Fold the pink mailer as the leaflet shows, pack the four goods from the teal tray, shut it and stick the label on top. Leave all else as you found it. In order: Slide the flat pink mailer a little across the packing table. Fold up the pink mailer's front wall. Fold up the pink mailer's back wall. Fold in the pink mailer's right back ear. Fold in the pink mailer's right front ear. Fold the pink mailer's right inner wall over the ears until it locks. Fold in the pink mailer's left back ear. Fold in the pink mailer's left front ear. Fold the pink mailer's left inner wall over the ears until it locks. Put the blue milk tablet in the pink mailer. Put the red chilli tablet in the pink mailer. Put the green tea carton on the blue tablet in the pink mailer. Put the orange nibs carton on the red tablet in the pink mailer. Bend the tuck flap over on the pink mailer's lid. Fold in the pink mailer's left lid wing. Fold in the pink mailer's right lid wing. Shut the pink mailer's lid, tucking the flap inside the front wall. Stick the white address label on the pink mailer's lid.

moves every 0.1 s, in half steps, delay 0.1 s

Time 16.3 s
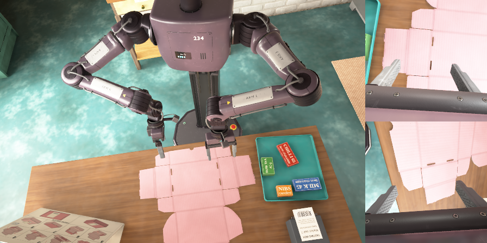C561 R447774358504591458509458410096e376697412 L514774345504592461400500490080e576675365

R481528410504500500460 L538532445502500500460
R479528407504500500460 L540534444504500502460
R479528409504500500460e530502463 L540532442504500502460
R479528411504500500460 L540532442502500500463
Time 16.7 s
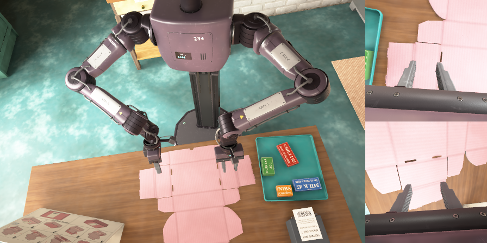C561 R443781337504592462509462408038e381698406 L523781332503593464400500490023e584678368

R477528409502500500462 L540534444502500500500
R477530409504500500500 L536536445
R479532411504500500500 L531542455502500500500e493514493
R480536418504500500500 L525550468
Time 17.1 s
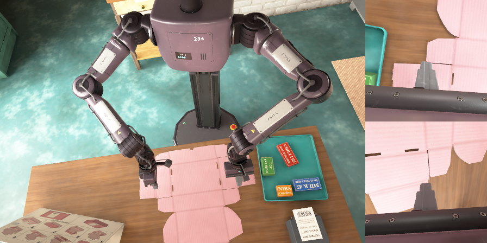C561 R438788316504594465509465407000e391700397 L531790320504594465400500490000e585681369

R485548448 L514546485
R492556481 L504538502
R494546501 L497526508
R497528508 L497516506500500500500
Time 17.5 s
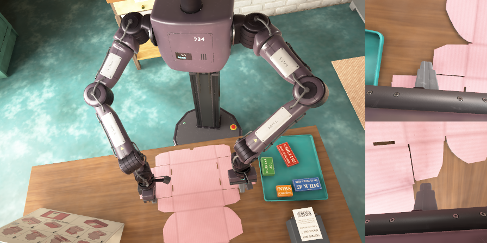C561 R436799309504594466509466406000e398704393 L533799318504594466400500490000e583685368

R497514506 L498508504
hold
hold
hold
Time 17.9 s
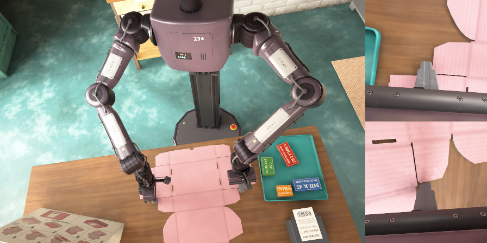C561 R436801309503594466509466407000e399705393 L532801318503594466400500490000e582686368

hold
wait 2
R500498504 L498496502
hold
hold
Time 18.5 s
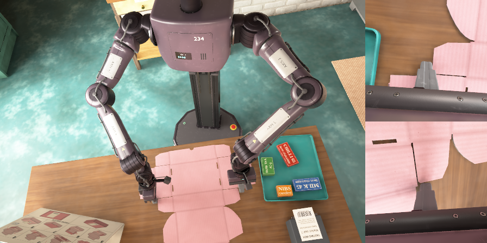C561 R436801309503594466509466407000e399705393 L532800318503594466400500490000e582686368

R498498504
hold
R499498512 L499498512
R499498526 L497498526
R496498540 L498498540
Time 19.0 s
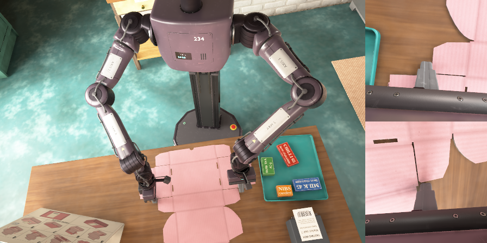C561 R435801311503594466509466407000e396705395 L532800320503594466400500490000e583686368

R495498548e474496518 L495500548e515514508
R495498548e474494518 L495500548e517518512
R496498544 L496498544
R496498540 L498498538
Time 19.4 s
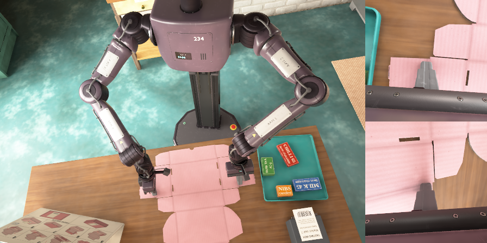C561 R434800320503594466509466407000e389704400 L531800329503594466400500490000e587688370

R497498534 L497500534
R498488522500502500500 L498488522
R501470506 L500468504
R509456511498500500540 L480460500504500500540
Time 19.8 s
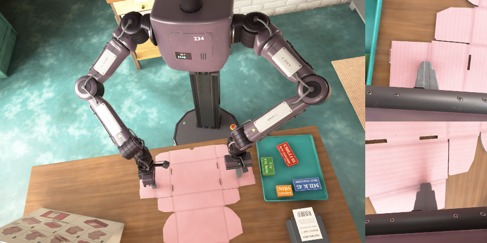C561 R434799326503594466508466406000e386703403 L531799335503594466400500490000e588687372

R524452543496500500500 L443464510508500501540
R531458571494500499500 L411476521512500501540e430498461
R534466586492500499500 L399486528514500501540
R535474592492500499500 L394492532514500501540
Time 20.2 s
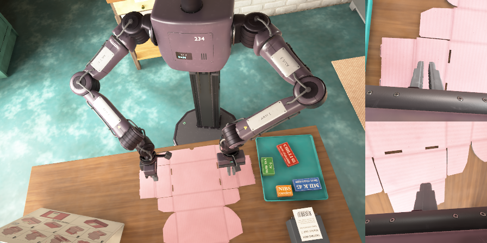C561 R439789336503592462508462408005e380701409 L517792337502596472400500491023e576687365

R539474594492500499500e482496524 L396496532514500501540
R541474593492500499500 L417510526512500501540
R541476593494500499500 L450536517508500501536
R543484593492500499500 L477546510
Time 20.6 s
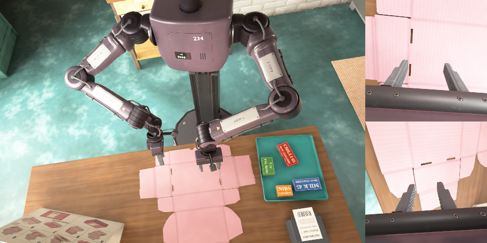C561 R447783357504590456508456411040e376701414 L497794343502598482400500490081e560692361

R541494593490500499500 L496536504
R536508586490498499500e498514516 L502522500
R527518569490498499500e497506514 L502516500
R523524555492500499500e498498502 L502512502
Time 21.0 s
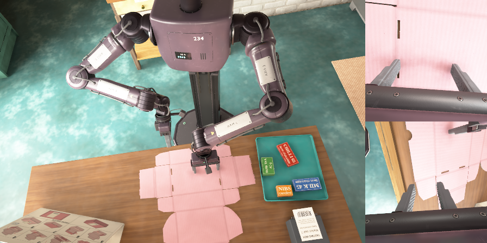C561 R456784377505586449508449414040e375704418 L495801343502598482400500490095e558695361

R519526550492500499500 L502514502
R518524544492500499500
R511518531494500499500
R502510516
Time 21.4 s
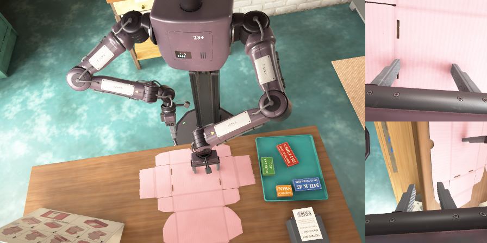C561 R459789386505583445508445417040e380698407 L495801343502598482400500490095e557695361

hold
R500500504
hold
R502490502 L502510502
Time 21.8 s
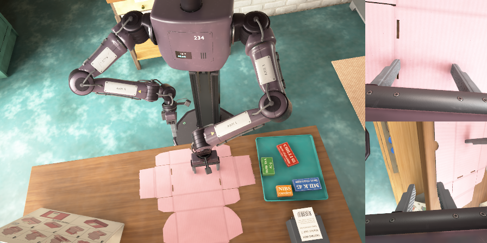C561 R459789387505583444508444417040e381697406 L495801343502598482400500490095e557695361

R502470502 L502500502
R502458496500500500460 L502488502
R497462486 L502474500
R494472479502500500500e476552578 L504466502
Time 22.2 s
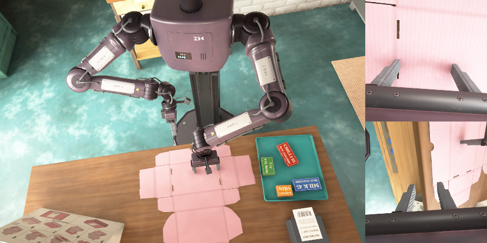C561 R460783386505583445508444417040e374703419 L495800343502598483400500490095e558694361

R490478475e494552562 L504468502
R487480467502500500500e504544539 L506472499500500500460e504480496
R480494440504500502500e513532507 L524474484498500500460
R473508411508502503500 L545476470494500499460
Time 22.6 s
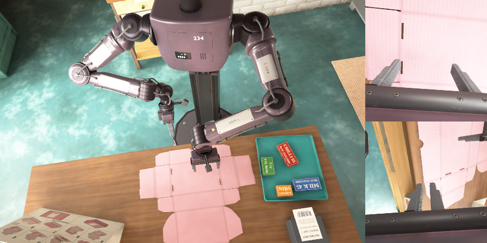C561 R456779377505585447508447416000e374712428 L497792342502598482400500491095e561689361

R472516397508502501500 L560488462492500499500
R472516397508500501500 L562496458492502499500
R472516401508500501500 L564498458492500499460
R470514401508500501500 L564498460490500499460
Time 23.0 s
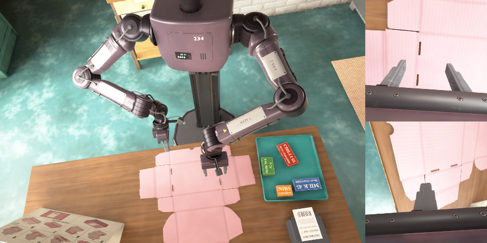C561 R450783357504588452508452413000e378713421 L508791334502597477400500491060e572687363

R470514401508500501500e527494450 L562500460490500499460
R470516401508500501500e534492445 L562500458492500499460
R470516399508500501500 L563500456492500499460
R470516401508500501500 L560502460492500499460
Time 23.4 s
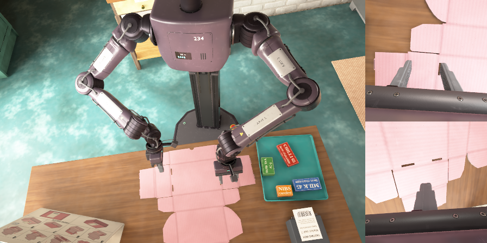C561 R443787334504591459508459409000e384712410 L522791324503596470400500491038e581685367

R469516403508500501500 L551516471492500499469
R469518404508500501500 L538532482494500499500e508510505
R475536431506500503500 L519538494e494512497
R484554462 L504532500
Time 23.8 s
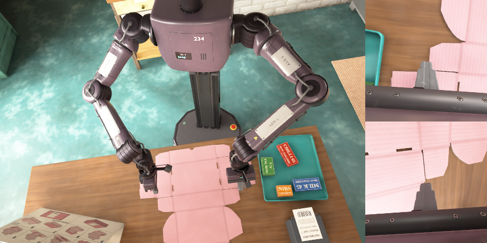C561 R437791312504594465508465407000e396711398 L532796318503594466400500491000e585687369

R491552489 L499524506
R496536504500500500500 L497516508
R497516506 L497506506
L500502504
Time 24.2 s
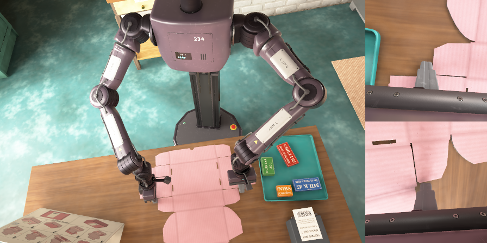C561 R435801309503594466509466406000e399714397 L532801318503594466400500491000e583689369

R500500504
hold
R499498506
R498498518 L498498516
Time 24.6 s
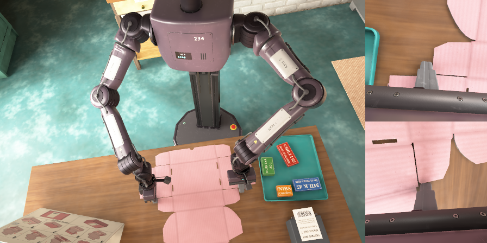C561 R435801310503594466509466406000e399714398 L532801318503594466400500491000e583689369

R497498530 L497498532
R496498542 L496498544
R495500550 L495498550
R495500550 L495500548
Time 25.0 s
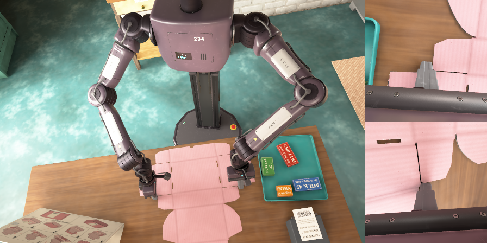C561 R435801316503594466509466407000e393714403 L532801325503594466400500491000e586689370

R495500546 L496500544
R496500538 L496500538500500500500
R497498530 L499498530
R499482514 L499482514
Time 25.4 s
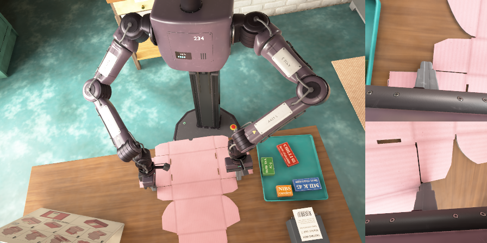C561 R434801326503594466509466406000e388715408 L531801334503594466400500491000e588690372

R502464502500500500540 L494462499500500500540
R514452521496500500500 L464458500504500500540e472482481
R527454555494500499500 L430470515512500501540
R532462580494500499500 L405480525514500501540
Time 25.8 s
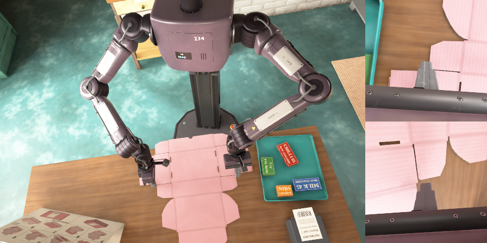C561 R436793329503593464509464407000e384713411 L525795335503595468400500491003e583687368

R535468588492500499500e473494533 L396488532514500501540
R539474592492500499500e475494532 L394494532514500501540
R541474593492500499500 L401500530514500499540
R541476593494500499500 L429520523510500501540
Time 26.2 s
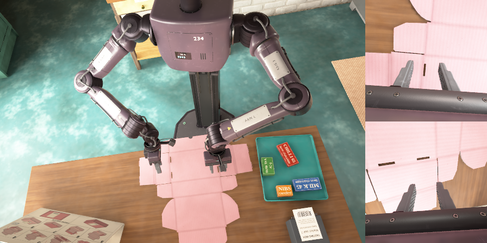C561 R444787349504591458509458409040e378712419 L503792341502598479400500491061e564690362

R539476592492500499500 L463542512506500501527
R541488593490500499500 L487544505
R541500593490500499500 L500530502
R531510575492500499500e489500525 L504518502
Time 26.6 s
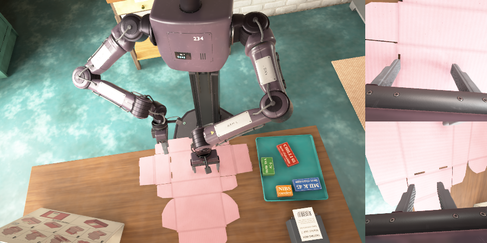C561 R453783369504588452508452413040e375714427 L495800343502599483400501491095e558696362

R523516555492498499500e487480509 L502512502
R518520540492498499500e487468491 L502516502
R516522538492500497500e495462471 L502520502
R514522538494502497500e507466450 L502522502
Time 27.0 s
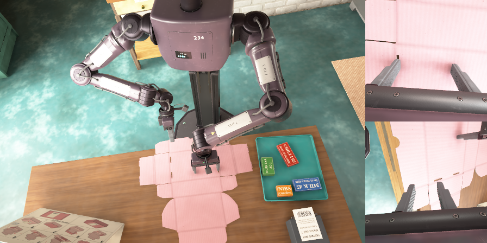C561 R458787381505585447508447416040e373708425 L495801343502598482400500491095e558696362

R512520537494500499500e523472432
R506514525496500500500
R497506510
hold
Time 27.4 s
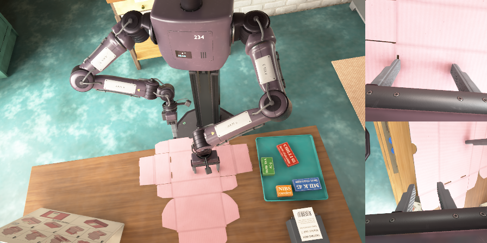C561 R460790387505583444508444418040e377704414 L495801343502598483400500491095e557696362

hold
hold
hold
R500500498
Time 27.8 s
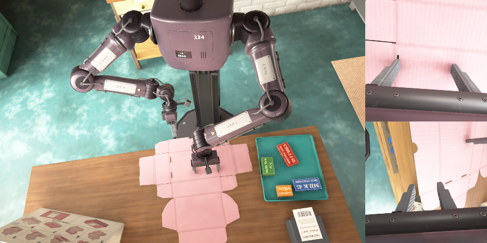C561 R459790387505583444508444418040e377704414 L495801343502598483400500491095e557696362

R502502496
hold
R500500500
hold
hold
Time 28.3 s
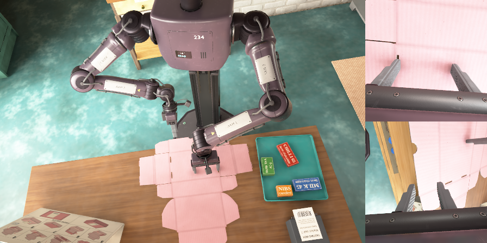C561 R460791387505583444508444418040e377704415 L495801343502598483400500491095e557696362

R504520500498500500500
R506542497496502500500
R505550490496502500500
R506548484496502500500
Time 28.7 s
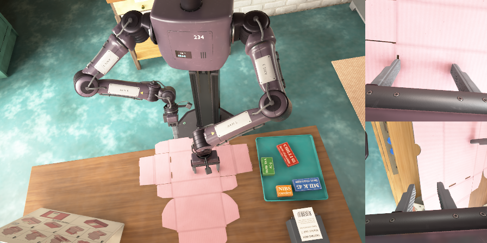C561 R461798386505582442507442419040e383706407 L495801343502598483400500491095e557696362

R504534476
R503514472
R500494476
R500480484
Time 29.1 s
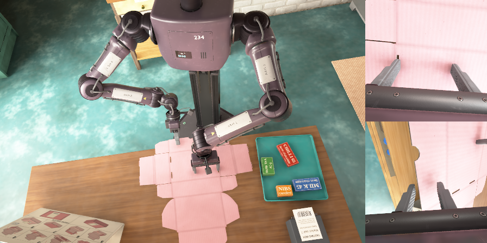C561 R461802380505581441506441419040e383709409 L495801343502598483400500491095e557696362

R501474492
R501470492
R501464488
R504460484
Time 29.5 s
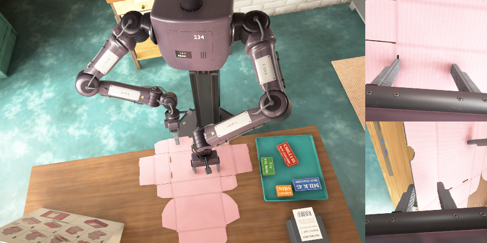C561 R461795379504581442506442419041e380708414 L495801343502598483400500490095e557696362

R507456475502500500500e480514540
R507456467504498500500e487530547
R504464456506500501500e502546538
R505472452508500501500
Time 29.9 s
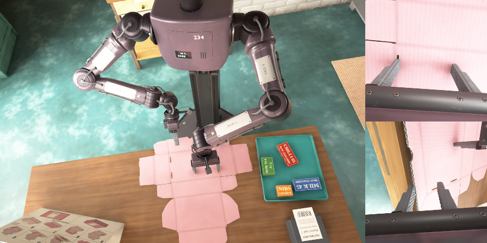C561 R462788373505583445508445417041e378715423 L495801343502598482400500490095e557696362

R501478448508502499500
R502488440509502495500
R504500436509500491500
R504512442509500487500
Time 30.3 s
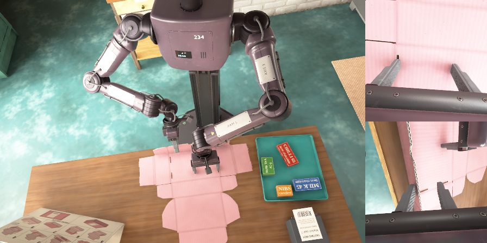C561 R463786361509588452505452412040e383723422 L495801343502598482400500490095e557696362

R501520450505500486500
R502520462501500490500
R501520472499500494500
R500520476498500496500
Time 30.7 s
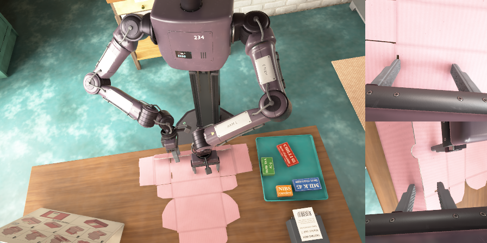C561 R463789354515588454502454411040e384722421 L495801343502598482400500490095e557696362

R500518480500500496500
R500514484
R499508492
R499496506498502502500
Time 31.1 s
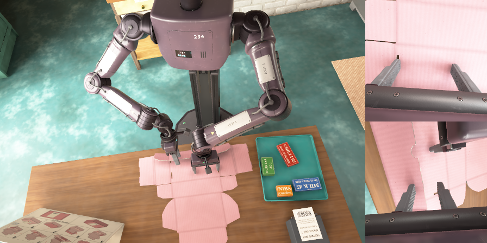C561 R463791353516588455501455411040e384722421 L495801343502598482400500490095e557696362

R498486524499502506500
R497484546505500513500
R498492558512498517500e520506476
R501504554521498516500e533502455
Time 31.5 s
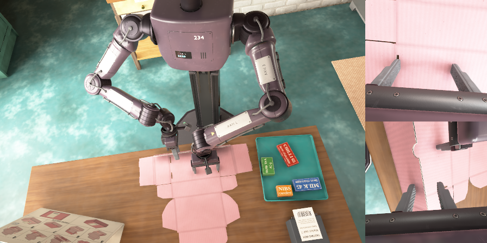C561 R462788362509591459505459409040e386723419 L495801343502598483400500490095e557696362

R499514546527498513500e535496449
R498520538529498509500e531490453
R497518528523500506500e522486460
R499510514514500505500
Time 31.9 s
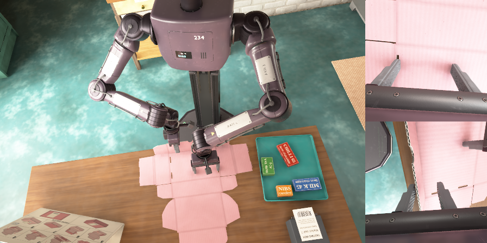C561 R462792370502597477508477403040e391722410 L495801343502598483400500490095e557696362

R500502504
R500500502500500500500
R500500500500500500460
R500500500500500500500
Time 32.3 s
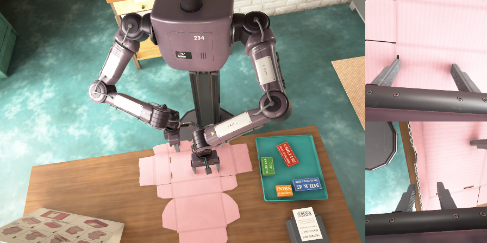C561 R462792371501598479508479403040e392721409 L495801343502598482400500490095e557696362

hold
hold
hold
hold
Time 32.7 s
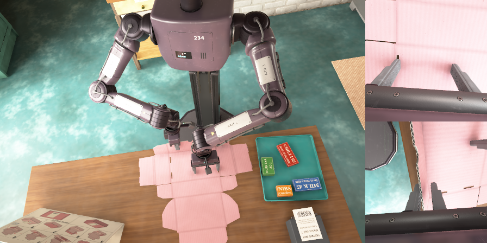C561 R462792371501598479508479403004e392721409 L495801343502598482400500490095e557696362

hold
hold
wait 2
L504498502500502500465
L504472502e510478497
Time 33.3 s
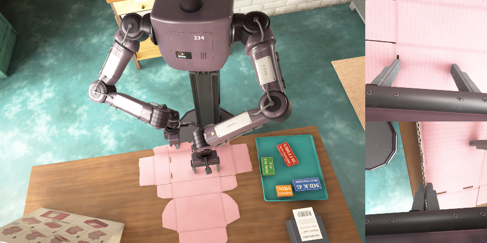C561 R462792370501598479509479403003e392721409 L495801343502599483400500491095e558696362

L508432499500502504500e528456497
L516404500499502510500
L535404493500502524500
L554416483502502540500
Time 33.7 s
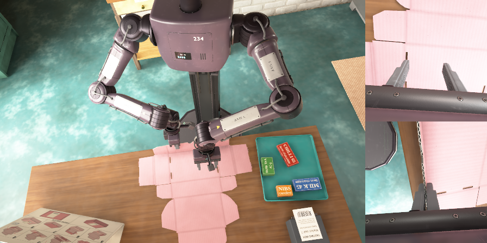C561 R462792370501598479508479403003e392721409 L499784342493598483401491492060e572686363

L566424478501502550500
R502500502 L571426477501504552500
R498492502501500494500 L569426477501504552500
R494484501501500488500e475482510 L565430476503504555500
